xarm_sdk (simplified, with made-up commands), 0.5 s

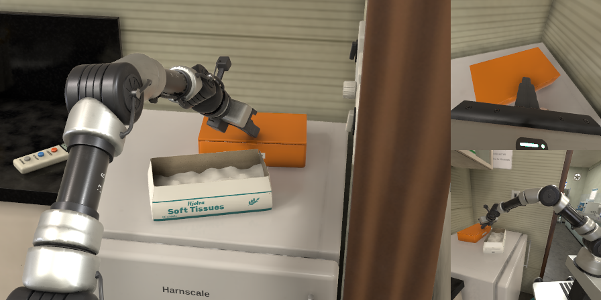R 725 -393 86, 51 -53 -68, -72 -69 0, 0. Camera -757 -135 893, 86 -11 -50, -14 -99 -1
arm.set_servo_cartesian([724.9, -392.7, 85.9, -179.7, -47.5, -46.4])
arm.set_gripper_position(0)

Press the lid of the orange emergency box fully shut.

arm.set_servo_cartesian([721.6, -390.6, 56.1, -180.4, -45.8, -46.1])
arm.set_gripper_position(1)
